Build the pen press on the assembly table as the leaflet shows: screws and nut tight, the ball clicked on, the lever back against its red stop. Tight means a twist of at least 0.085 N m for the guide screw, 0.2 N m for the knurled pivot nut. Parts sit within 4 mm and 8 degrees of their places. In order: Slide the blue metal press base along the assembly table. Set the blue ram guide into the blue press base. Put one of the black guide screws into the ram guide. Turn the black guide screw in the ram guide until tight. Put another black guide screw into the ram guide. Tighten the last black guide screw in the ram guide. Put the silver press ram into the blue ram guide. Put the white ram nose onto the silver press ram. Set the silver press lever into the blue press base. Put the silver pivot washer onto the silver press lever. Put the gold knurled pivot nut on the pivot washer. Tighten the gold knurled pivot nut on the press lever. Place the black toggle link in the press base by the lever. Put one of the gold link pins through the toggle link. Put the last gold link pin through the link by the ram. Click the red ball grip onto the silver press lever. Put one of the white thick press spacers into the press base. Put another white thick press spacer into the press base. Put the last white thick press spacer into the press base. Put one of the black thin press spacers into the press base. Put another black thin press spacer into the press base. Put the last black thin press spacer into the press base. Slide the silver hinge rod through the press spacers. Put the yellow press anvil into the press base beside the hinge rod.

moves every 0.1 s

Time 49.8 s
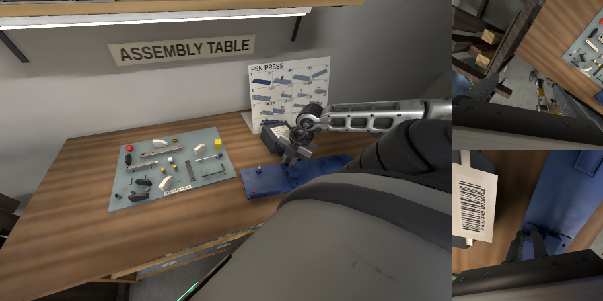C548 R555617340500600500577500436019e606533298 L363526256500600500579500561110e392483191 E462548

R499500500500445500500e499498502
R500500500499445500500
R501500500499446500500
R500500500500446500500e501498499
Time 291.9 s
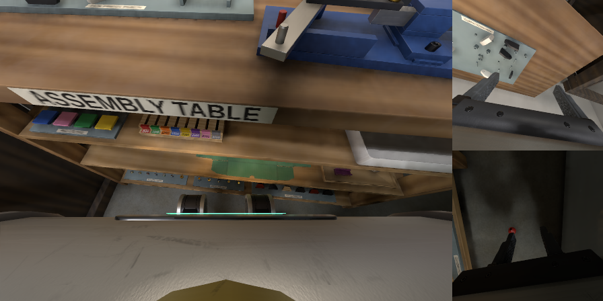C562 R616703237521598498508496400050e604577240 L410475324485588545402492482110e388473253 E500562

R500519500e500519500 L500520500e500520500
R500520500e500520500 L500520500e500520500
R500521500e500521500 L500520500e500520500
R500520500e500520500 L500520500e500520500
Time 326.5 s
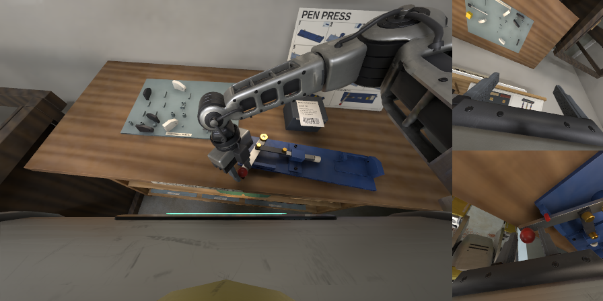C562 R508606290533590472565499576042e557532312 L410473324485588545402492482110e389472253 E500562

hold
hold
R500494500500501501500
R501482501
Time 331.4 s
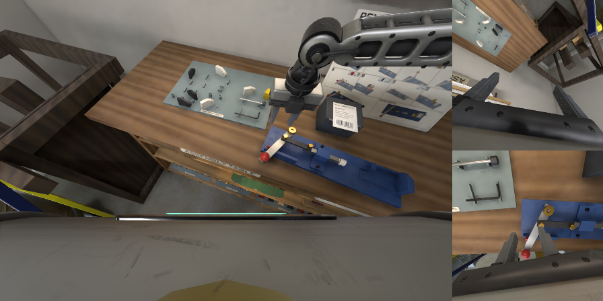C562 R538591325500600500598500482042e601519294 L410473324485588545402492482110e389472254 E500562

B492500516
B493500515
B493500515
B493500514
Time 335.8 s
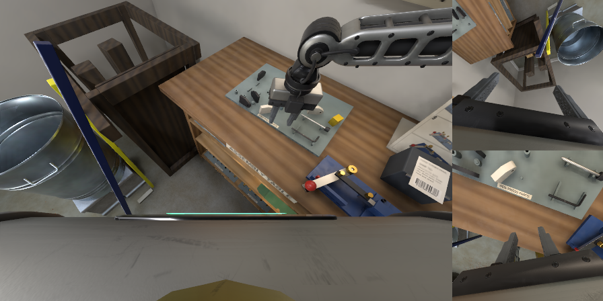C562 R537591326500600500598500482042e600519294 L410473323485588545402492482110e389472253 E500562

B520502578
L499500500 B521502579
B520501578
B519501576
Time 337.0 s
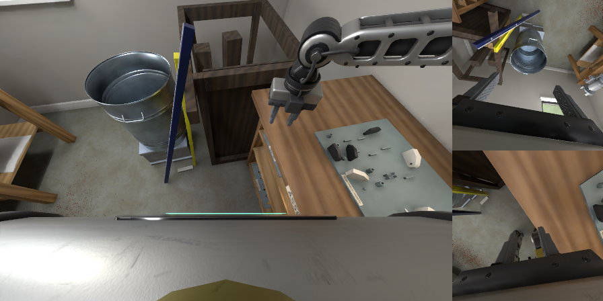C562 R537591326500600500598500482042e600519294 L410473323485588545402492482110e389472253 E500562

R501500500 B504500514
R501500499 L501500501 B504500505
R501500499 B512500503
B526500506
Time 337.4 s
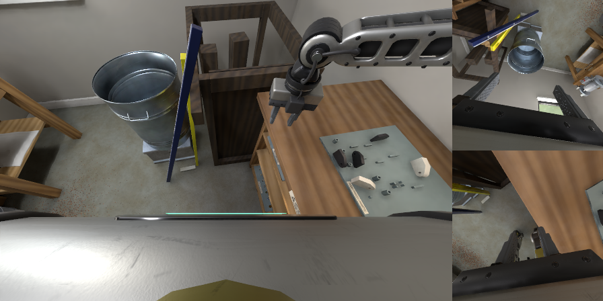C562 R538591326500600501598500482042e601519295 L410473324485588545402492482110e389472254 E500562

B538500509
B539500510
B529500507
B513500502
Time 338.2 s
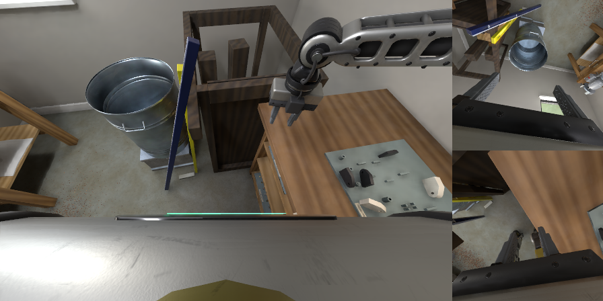C562 R538591325500600500598500482042e601519294 L410473324485588545402492482110e389472254 E500562

L501500502 B500500450
R501500499 B500500442
L501500500 B500500434
R501500500 B500500429
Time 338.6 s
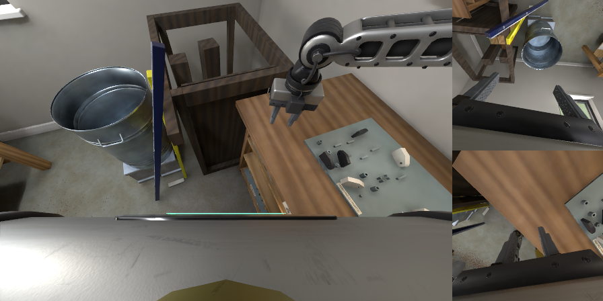C562 R538591325500600500598500482042e601519294 L411473324485588545402492482110e389471254 E500562

L501500500 B500500426
B500501425
B500501425
B500500428
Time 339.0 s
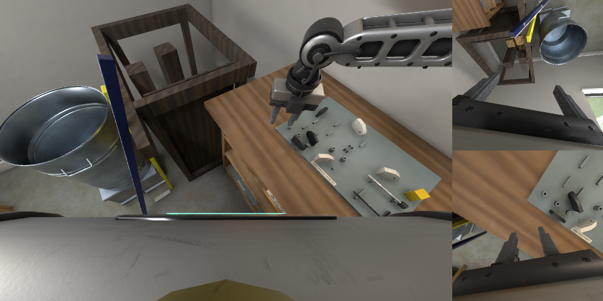C562 R538591325500600500598501482042e601519294 L411473324485588544402492482110e390471254 E500562

B500500432
B500500438
B500500446
B500500456
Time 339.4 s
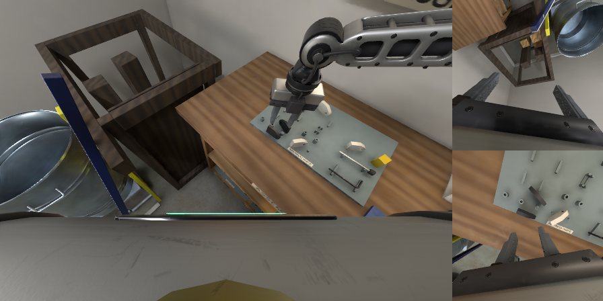C562 R538591325499600500598501482042e601519294 L411473324484588544402492482110e389471253 E500562

B500500466
R499500500 L499500499 B500500477
B500500489
R499500501 L498500499
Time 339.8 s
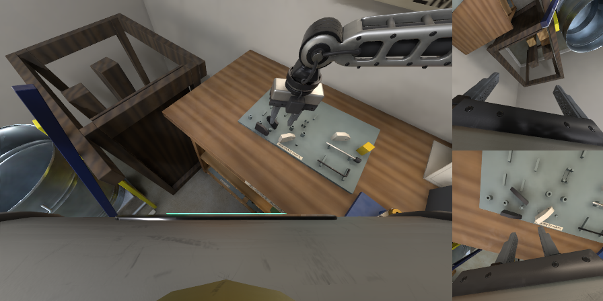C562 R538591325499600500598501482042e601519294 L411473324484588544402492482110e389471253 E500562

hold
hold
hold
hold
E488496
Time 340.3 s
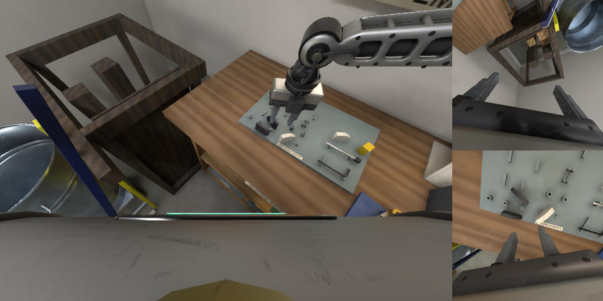C562 R538591326500600500598500482042e600519294 L410473323484588545402492482110e389472253 E500562

E462486
E429474
E401464
E387459
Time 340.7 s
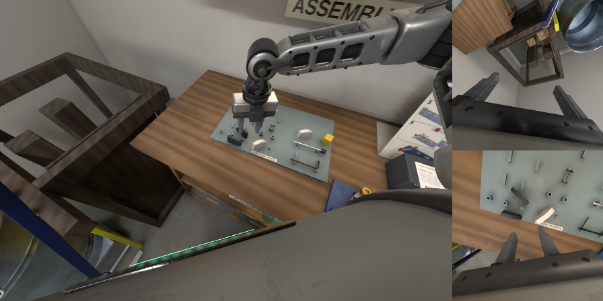C555 R508593332500600500599500513042e578521322 L388474291472588538412492453110e389473218 E482555

E393461
E417470
E451482
hold
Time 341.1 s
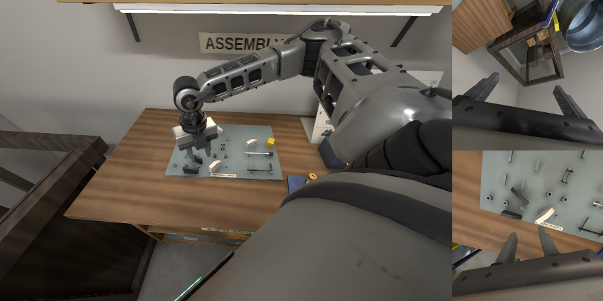C548 R474595329499600500589500546042e543523342 L375476250461588526433492426110e401475181 E462548

hold
hold
hold
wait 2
R501502513500515500496
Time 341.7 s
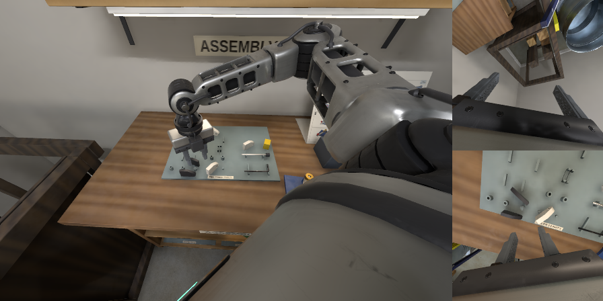C548 R473595329499600500590500544039e542523343 L375477248460588525435492425110e402475180 E461548

R503504526500530500500
R504504533500538500500
R504504535500541500500
R504505536500543500500
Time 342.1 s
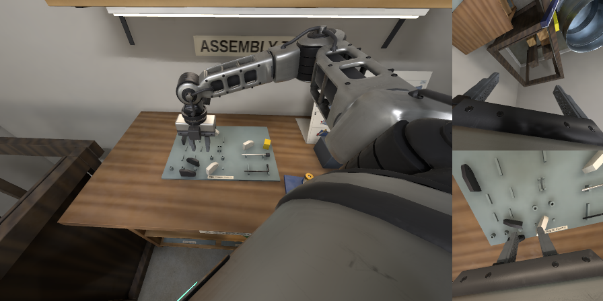C548 R475597344500600500599500487038e545525343 L375477248460588525435492425110e402475180 E461548

R504506537500543500500e501502500
R504505537500543500500e499500500
R504505537500543500500e499502500
R504505536500543500500e497502500
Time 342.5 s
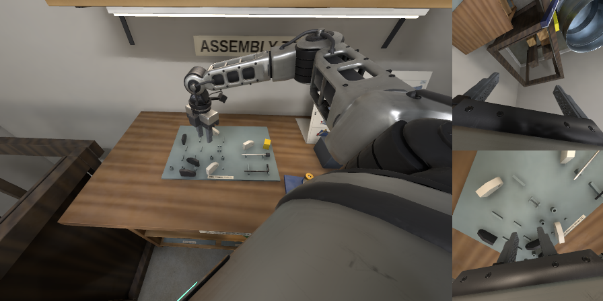C548 R477600360500600499569500428038e545526343 L375477248460588525435492425110e402475180 E461548

R504505536500543500500
R503505537500542500500
R504505537500542500500
R504505536501543500500
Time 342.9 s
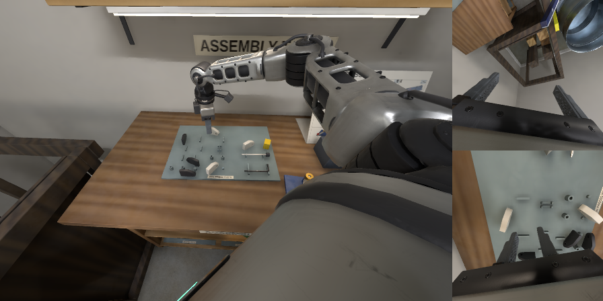C548 R479602377499600499511499401038e541528343 L375476248460588525435492425110e402475180 E461548

R504505535501542500500
R503506530500535500500
R502507523500527500500
R501505512500515500500
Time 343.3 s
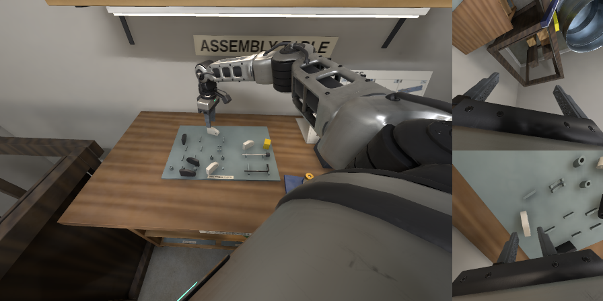C548 R480604388499600499463499407038e534531343 L375476248460588525435492425110e402475180 E461548

R500502504
R500500501501500500500
R500500500
hold
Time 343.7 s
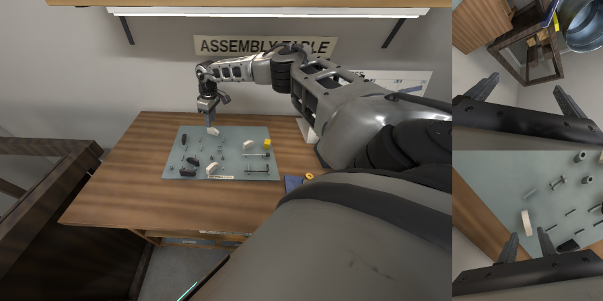C548 R480605389499600500461500408038e533532343 L375476248460588525435492425110e402475180 E461548

R500501500
R500508500
R500515499500499499500
R500515500
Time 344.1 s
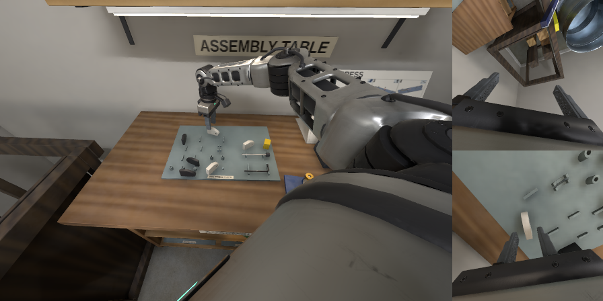C548 R480609389500600500462500407038e532533343 L375476248460588525435492425110e402475180 E461548

R500511500
R500507500
R500504500
hold
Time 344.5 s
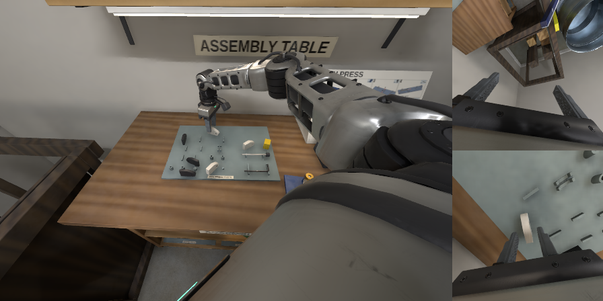C548 R480612389500600500462500407038e531535343 L375476248460588525435492425110e402475180 E461548

hold
R500500500500500500462
hold
hold
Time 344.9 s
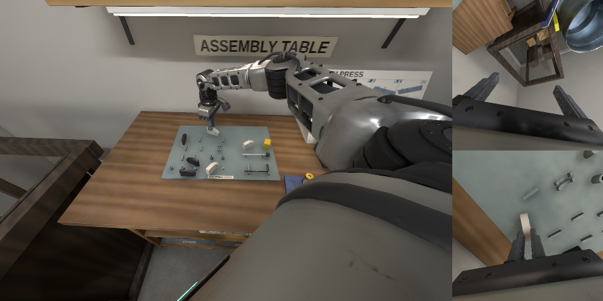C548 R480612389500600500462500407013e531535343 L375476248460588525435492425110e402475180 E461548

hold
R500499500
R500492500
R500483500
R500475500
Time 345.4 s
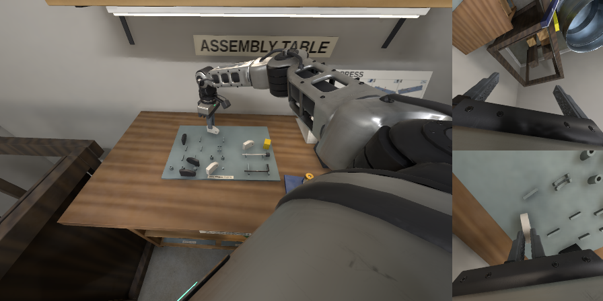C548 R480608389500600500462500407013e532533343 L375476248460588525435492425110e402475180 E461548

R500471500
R500473500
R500479500
R500489500
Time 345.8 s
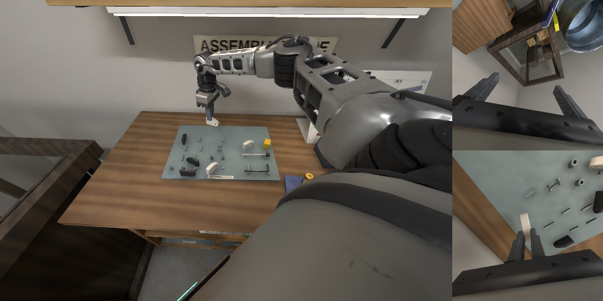C548 R480597389500600500462500407013e534528343 L375476248460588525435492425110e402475180 E461548

R500496500
hold
hold
hold
B500500491
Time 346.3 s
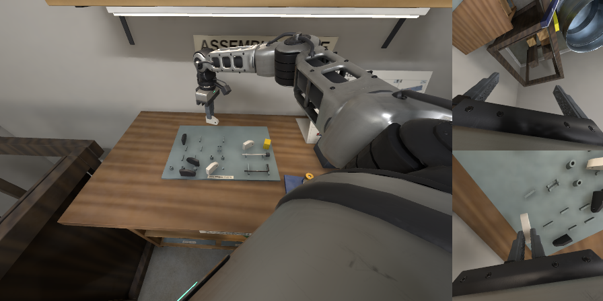C548 R480596389500600500462500407013e534528343 L375476248460588525435492425110e402475180 E461548

B500500476
L501500501 B500500460
R502501501 L501500502 B500500448
R502500500500501500500 B500500439
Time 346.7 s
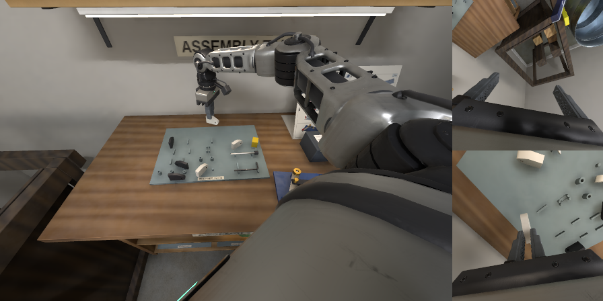C548 R480596389500600500462500407013e535528343 L375476248460588525435492425110e402475180 E461548

R501500500 B500500434
B500500434
B500500439
B500500448
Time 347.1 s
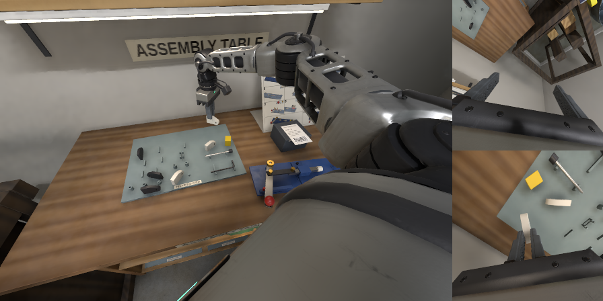C548 R481596389500600500461500408013e535528343 L375476248460588525435492425110e402475180 E461548

B500500461
B500500477
R499500499 B500500492
R498500499 L499500498
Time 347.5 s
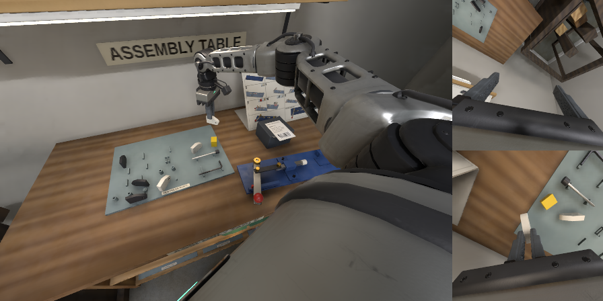C548 R480596389500600500461500408013e535528343 L375476248460588525435492425110e402475180 E461548

hold
hold
hold
R513500493500494500500
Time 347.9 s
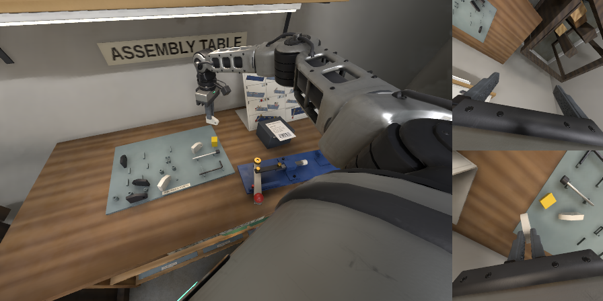C548 R480596389500600500461500408013e534528343 L374476248460588525435492425110e402475180 E461548

R526500486500488500500
R537499482500484500500
R543499479500481500500
R546500477499479500500
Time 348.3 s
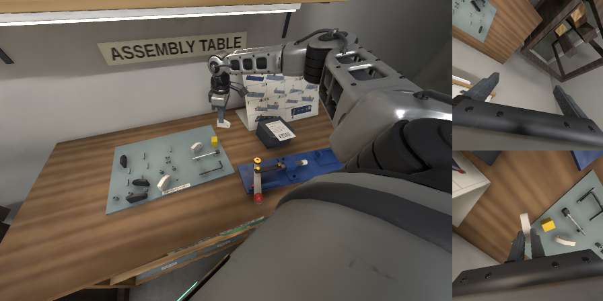C548 R495596381500600501484501401013e554526342 L374476248460588525435492425110e402475180 E461548

R547500476499478500500
R547500476499478500500
R547500476499479500500
R546500476500479500500
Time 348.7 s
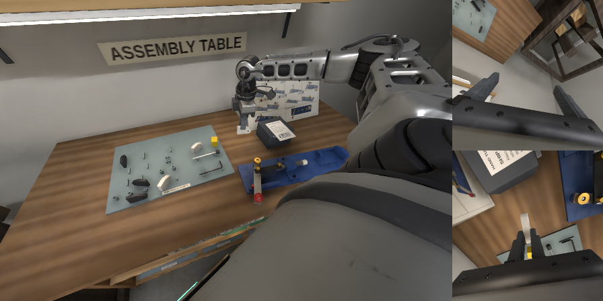C548 R516596370499600500517500401013e576527333 L374476248460588525435492425110e402475180 E461548

R546500476500479499500
R547500476500479499500
R547500476499479500500
R547500477499478500500
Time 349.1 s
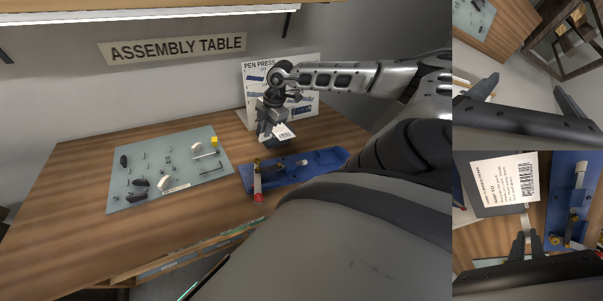C548 R536595359498600501548502412013e594529317 L374476248460588525435492425110e402475180 E461548

R550502478499478498500e530509457
R550502481500477499500e526511456
R551504485499475500500
R551502491499473500500
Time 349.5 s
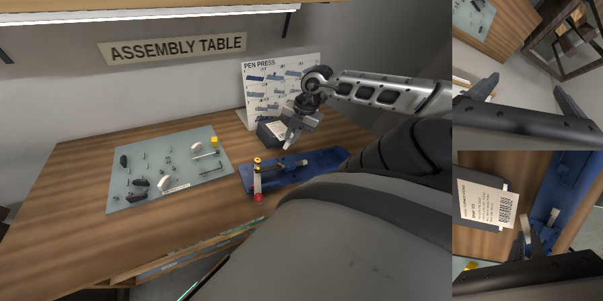C548 R558596351499600500576501435013e606533297 L374476248460588525435492425110e402475180 E461548

R552500494500472499500
R552500497500471500500e509502469
R552500499500470500500e506504474
R552500501500470500500e504502480
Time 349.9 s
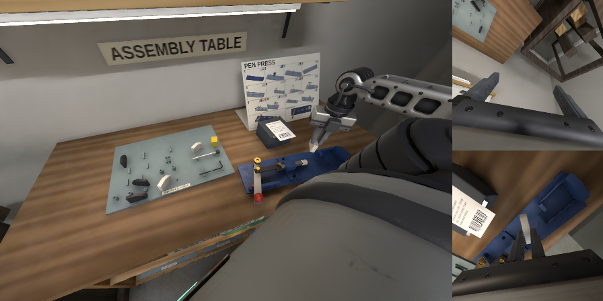C548 R581596349499600500596501474013e611534283 L374476248460588525435492425110e402475180 E461548

R552500501500471500500e503499484
R550501500501472500500e502499488
R545503500501474499500e501500492
R529510500500482499500
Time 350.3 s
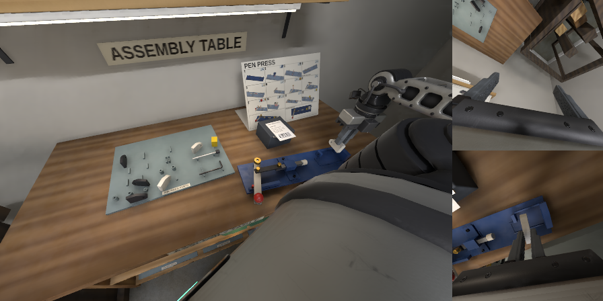C548 R603597349499600500599501515013e611534277 L374477248460588525435492425110e402475180 E461548

R513517500500492499500
R504512500
R501504500500499500500
hold
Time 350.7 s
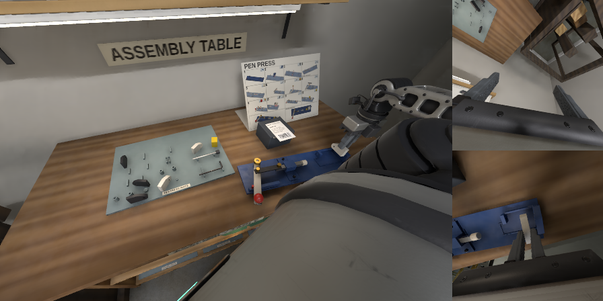C548 R606602349500600500597501523013e611535278 L374477248460588525435492425110e402476179 E461548

hold
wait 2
R499499500
hold
R499500500
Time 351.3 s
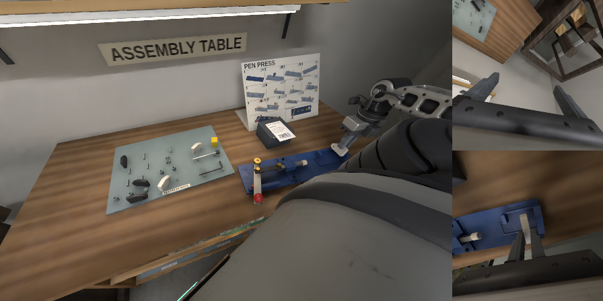C548 R606602349499600500597501523013e611535278 L374477248460588525435492425110e402476179 E461548

hold
hold
hold
R501501501501501496500
R501504502502501493500
